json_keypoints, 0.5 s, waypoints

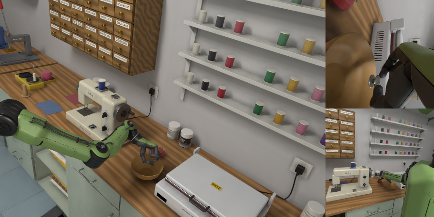R 291 -715 86, -66 -27 -71, 31 -95 7, 9, tips 18 30 107, 18 62 109, 6 45 64, -10 42 57. Camera -728 -588 984, 86 -12 -49, -6 -99 13
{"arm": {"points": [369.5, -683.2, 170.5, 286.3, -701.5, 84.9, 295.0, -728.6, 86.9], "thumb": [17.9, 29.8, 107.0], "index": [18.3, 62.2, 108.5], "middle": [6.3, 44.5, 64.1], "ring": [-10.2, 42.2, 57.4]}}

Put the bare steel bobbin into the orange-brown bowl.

{"arm": {"points": [367.1, -682.2, 158.6, 286.5, -707.0, 72.7, 293.2, -725.8, 74.1], "thumb": [17.2, 33.7, 105.0], "index": [19.0, 57.1, 106.6], "middle": [6.3, 44.6, 64.0], "ring": [-10.2, 41.4, 57.9]}}
